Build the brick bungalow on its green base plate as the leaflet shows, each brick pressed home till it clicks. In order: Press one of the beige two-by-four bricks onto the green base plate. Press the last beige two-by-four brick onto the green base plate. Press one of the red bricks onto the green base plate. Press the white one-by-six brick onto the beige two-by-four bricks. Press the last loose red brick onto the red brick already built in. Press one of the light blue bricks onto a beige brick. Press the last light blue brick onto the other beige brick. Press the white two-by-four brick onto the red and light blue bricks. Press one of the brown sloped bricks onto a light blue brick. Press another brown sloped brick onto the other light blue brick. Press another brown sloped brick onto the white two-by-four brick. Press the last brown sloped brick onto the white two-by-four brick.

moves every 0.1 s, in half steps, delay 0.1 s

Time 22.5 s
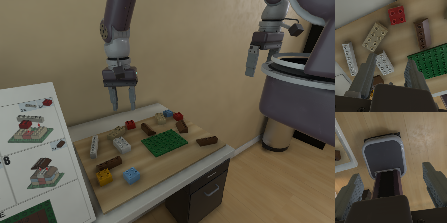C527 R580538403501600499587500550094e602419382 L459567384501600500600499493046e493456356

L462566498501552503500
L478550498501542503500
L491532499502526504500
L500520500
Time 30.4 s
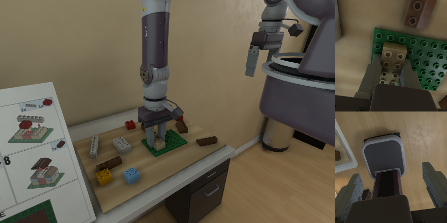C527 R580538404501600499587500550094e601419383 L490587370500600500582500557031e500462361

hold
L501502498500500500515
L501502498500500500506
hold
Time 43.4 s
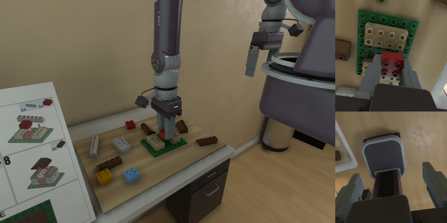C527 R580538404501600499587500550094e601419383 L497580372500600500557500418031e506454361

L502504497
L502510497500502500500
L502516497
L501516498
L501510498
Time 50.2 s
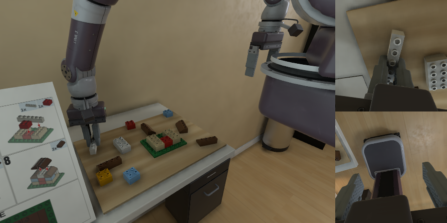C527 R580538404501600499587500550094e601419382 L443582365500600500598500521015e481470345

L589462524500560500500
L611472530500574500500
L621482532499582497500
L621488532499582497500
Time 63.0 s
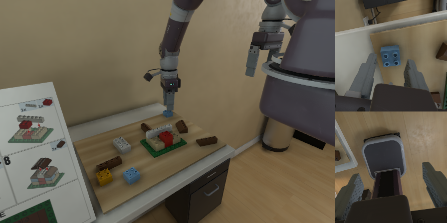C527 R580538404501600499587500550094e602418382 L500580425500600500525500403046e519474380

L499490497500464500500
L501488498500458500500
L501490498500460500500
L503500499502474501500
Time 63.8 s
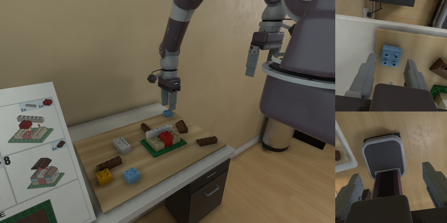C527 R580538404501600499587500550094e602418382 L500580425500600500554500416046e519473380

hold
L502516497
L502532497
L501538498
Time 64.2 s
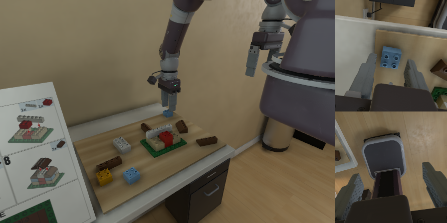C527 R580538404501600499587500550094e602419382 L500584424500600500554500416046e519476380

L500530500500500500500
L501518498
hold
hold
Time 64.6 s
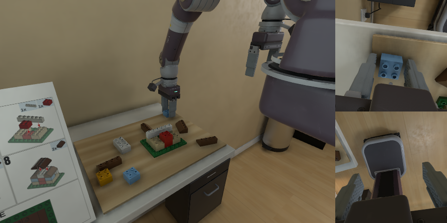C527 R580538404501600499587500550094e602418382 L500588425500600500554500416046e519481380

L501496498500500500467
hold
hold
hold
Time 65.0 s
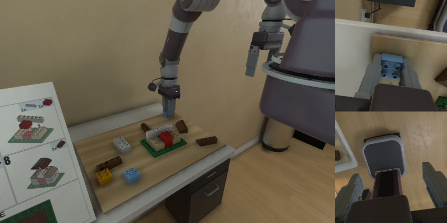C527 R580539404501600499587500550094e602418382 L500588425500600500554500416031e519481380

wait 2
L501480498
L500460496
L504444479
L506440455
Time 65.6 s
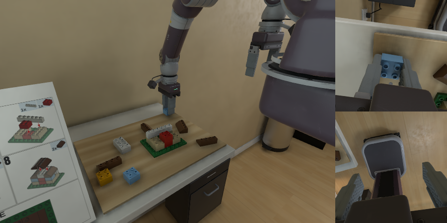C527 R580539404501600499587500550094e601419382 L500583424500600500554500416031e519473379

L510446422
L511458397498498499500
L512472383
L515482380498498499500
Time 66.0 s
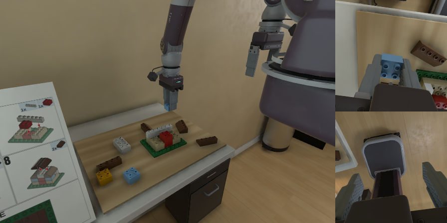C527 R580538404501600499587500550094e601419382 L502573407500600501555501416031e519456371

L515492383
L514498389497498501500
L511502408
L509504428498498499500
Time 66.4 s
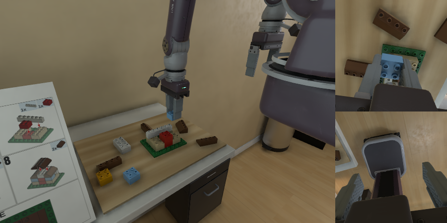C527 R580538404501600499587500550094e601419383 L505572384500600501556501417031e517448363

L507512458
L504516482
L501510494
L501502498
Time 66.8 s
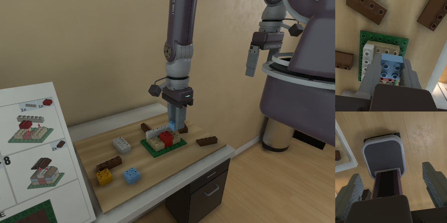C527 R580538404501600499587500550094e601419383 L506575376500600500556500417031e515450362

hold
hold
L501508498
L498518499
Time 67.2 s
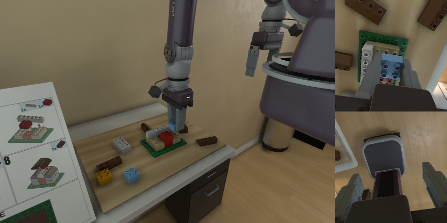C527 R580538404501600499587500550094e601419383 L506575376500600500556500417031e515450363

L495522497
L494522494
L496518495
L499514497
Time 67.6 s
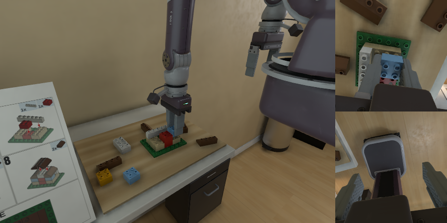C527 R580538404501600499587500550094e601419383 L505580376500600500556500417031e513455364

L501516498
L501518498
L501516498
hold
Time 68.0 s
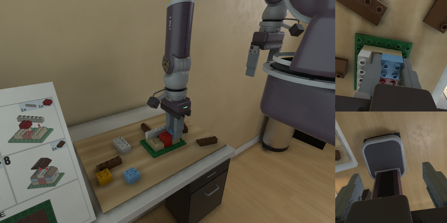C527 R580538403500600499587500550094e601419383 L505582376500600500556500417031e512457365

hold
L501508498
L501502498500500500514
L501502498500500500506
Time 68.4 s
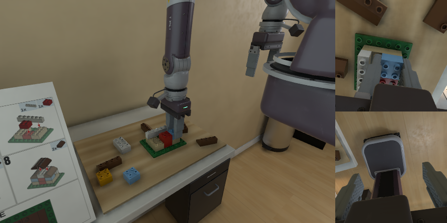C527 R580539404501600499587500550094e601419383 L505582376500600500556500417031e513457364

hold
hold
hold
hold
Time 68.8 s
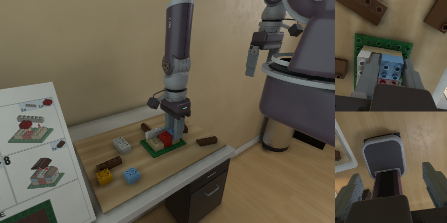C527 R580538404501600499587500550094e602419382 L505582376500600500556500417037e513457365

hold
L501474498
L499450495
L484446476500498500500
L468458452500494500509
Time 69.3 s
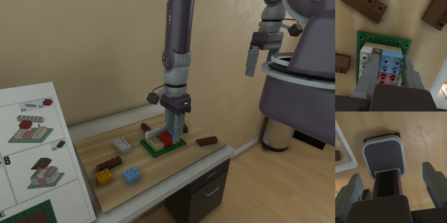C527 R580538404501600499587500550094e601419383 L504576375500600500556500417037e513450361

L449472429500492500500
L435484411498490499500
L430494403498490499500
L430502403500490500500
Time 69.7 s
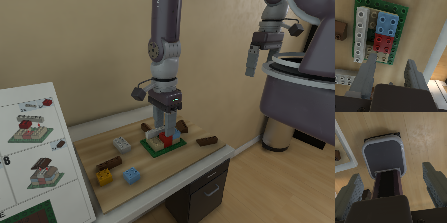C527 R580538404500600499587500550094e601419383 L493571359500600500561500421046e502446348

L432512407499490502500
L438520413499490502500
L451524430499492502500
L464526448499492502500
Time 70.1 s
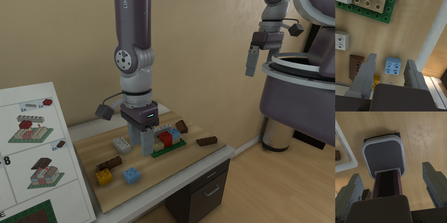C527 R580538404500600499587500550094e602419383 L479574341500600500567500425046e490449334

L478524470
L492518486
L498510496
hold
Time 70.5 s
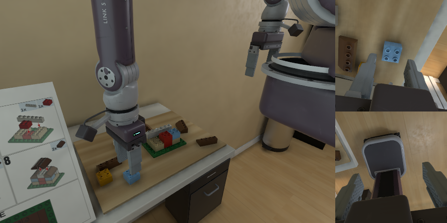C527 R580538404501600499587500550094e601419383 L475579335500600500568500427046e487454332

hold
hold
L504520498
L504540498
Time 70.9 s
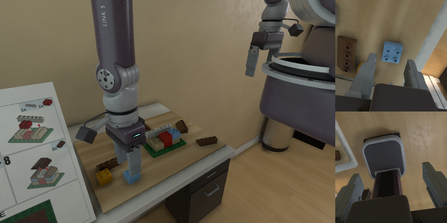C527 R580538404501600499587500550094e601419383 L475580335500600500568500427046e486455332

L504542498
L503530499
L503516499
hold
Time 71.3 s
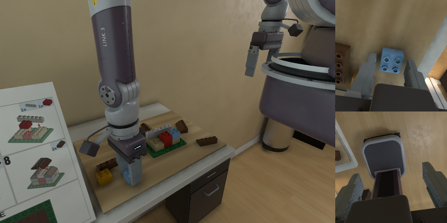C527 R580538404501600499587500550094e601419383 L475588335500600500568500427046e485462332

hold
L502498501500500500467
hold
hold
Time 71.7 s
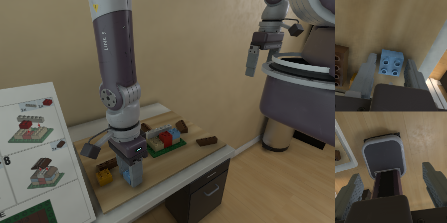C527 R580538404501600499587500550094e601419383 L475589335500600500569500427031e485463332

hold
hold
hold
L501478498
L502458501
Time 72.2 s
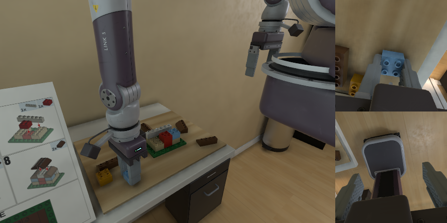C527 R580538404501600499587500550094e601419383 L475587335500600500568500427031e485461332

L511444513500504500500
L521440531500506500500
L532444559500510500500
L543456583501512498500
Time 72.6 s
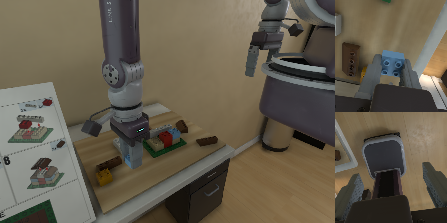C527 R580538403501600499587500550094e601419383 L478575342499600500565501424031e492450336

L550472594499514497500
L549486593501514498500
L541498579501512498500
L531506556501508498500
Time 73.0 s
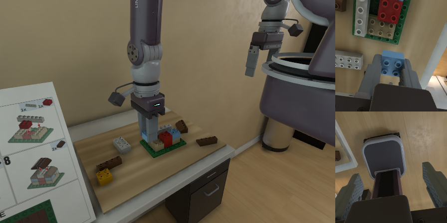C527 R580539404501600499587500550094e601419383 L487572361500600500558500419031e501447349

L520512533500506500500
L511516513
L504512505
hold
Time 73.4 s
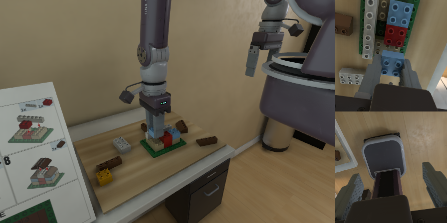C527 R580538404501600499587500550094e601419383 L490575365500600499556500417031e503450354

hold
hold
L501508498
L501518498
L503522499
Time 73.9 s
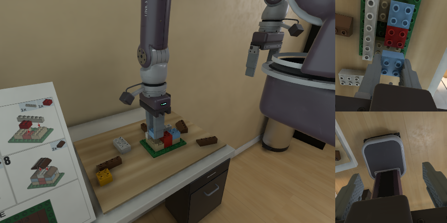C527 R580538404501600499587500550094e601419383 L489576365500600499556500417031e502452354

Re499500502 L506522501e501522503
L506518501
L504514500
L503514499
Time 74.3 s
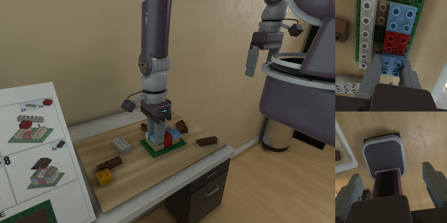C527 R580538404501600499587500550094e601418383 L490581366500600499556500417031e502456355

L503518499
L503518499
hold
hold
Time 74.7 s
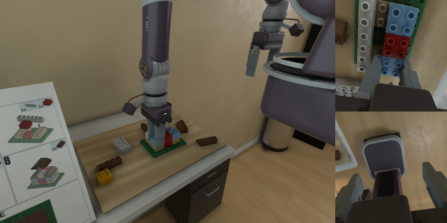C527 R580538403500600499587500550094e601419383 L490582366500600500556500417031e502458356

L503506499
L503500499501500498515
L503500499501500498506
L501500498
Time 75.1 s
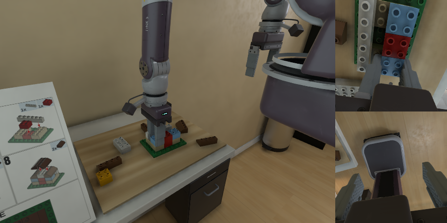C527 R580539404501600499587500550094e601419383 L490582366500600500556500417046e502457355

hold
hold
hold
L502476497
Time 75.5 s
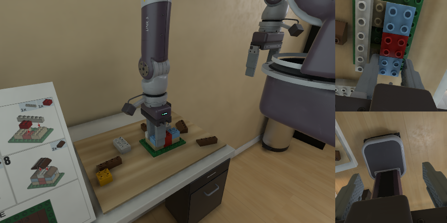C527 R580538404501600499587500550094e601418383 L490582366500600500556500417037e501457355

L499456497
L480454502499498502500
L458466503499496502540
L433480506500494500540
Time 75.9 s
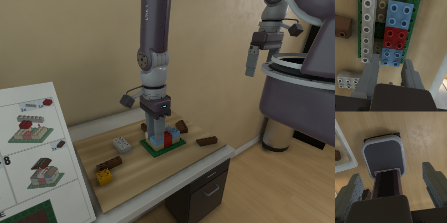C527 R580538404501600499587500550094e601418383 L487575366500600500557500418037e502451352

L419494507500494500537
L417506506500492500500
L421512506500492500500
L437518504501494503500
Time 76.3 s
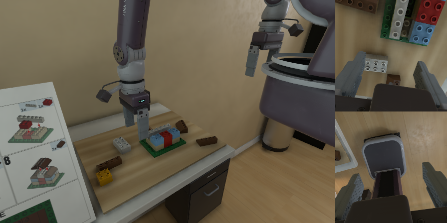C527 R580538404501600499587500550094e601418383 L471575367501600500561499421078e494455349

L457520502501496503500
L477520500
L490518501
L499512502
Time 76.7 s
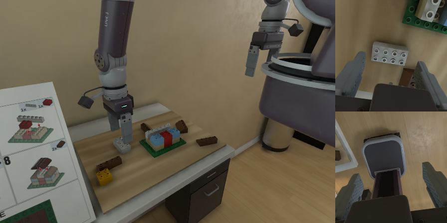C527 R580538404501600499587500550094e601418383 L462579368501600500563500422078e490461349

hold
L503498499
hold
hold
hold
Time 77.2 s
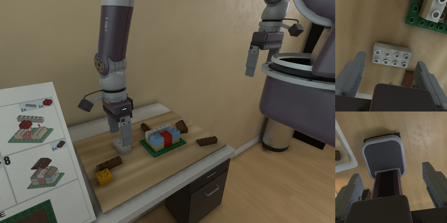C527 R580538404501600499587500550094e601418383 L462580368500600500563500422078e490462349

L502516497
L502532497
L502538497
L501530498
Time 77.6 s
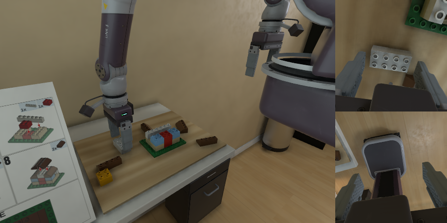C527 R580538404501600499587500550094e601418383 L462586368500600500563500422078e489467350

L503518499
hold
hold
L503496499500500500467
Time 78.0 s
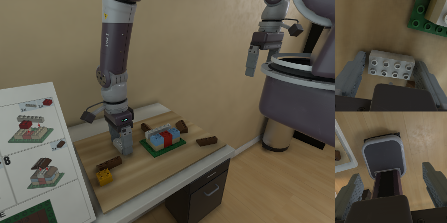C527 R580538404501600499587500550094e601418383 L462588368500600500563500422078e488469350

hold
hold
hold
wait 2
L503478499
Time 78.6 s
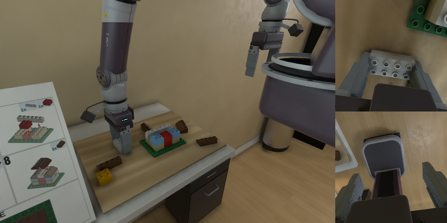C527 R580538404501600499587500550094e601418383 L462588368500600500563500422063e488469350

L505458499
L518442501500502500500
L536436506500504500500
L565440512500506500500
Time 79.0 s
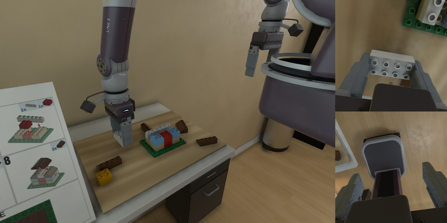C527 R580538404501600499587500550094e601418383 L465578368499600501562501421063e492459350

L594450515498506499500
L606468518498508499500
L605486520499508497500
L591498516
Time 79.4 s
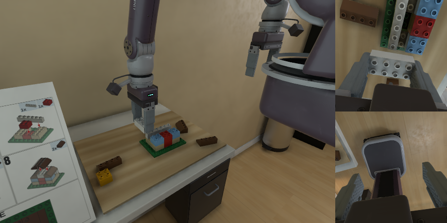C527 R580538404501600499587500550094e601419383 L486571372499600500557500418063e504449354

L568504511501504498500
L541512506
L518516501
L507512500
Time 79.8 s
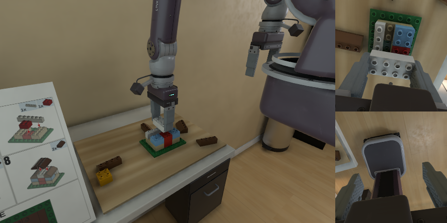C527 R580538404501600499587500550094e601418383 L495573374500600500556500417063e509449358

hold
hold
hold
L500504500500498500500
L499510502500494500500
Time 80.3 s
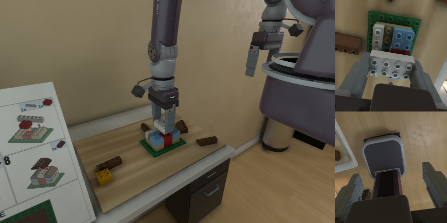C527 R580538404501600499587500550094e601418383 L495574374500600500556500417063e509450358

L500512500
L501512498
L501518498
L503522499
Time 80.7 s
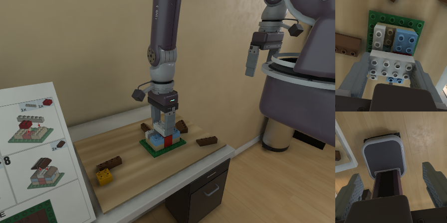C527 R580538404500600499587500550094e601418383 L495576374500600500558500419063e508453359

L503524499
L501524498
hold
hold
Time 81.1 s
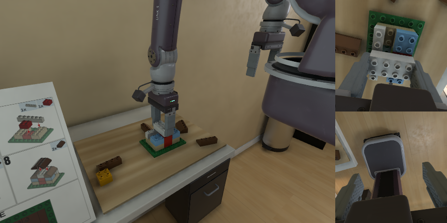C527 R580538403500600499587500550094e601419383 L495577374499600500558501419063e508453359

L501510498
L501500498
L501492498
L503484499
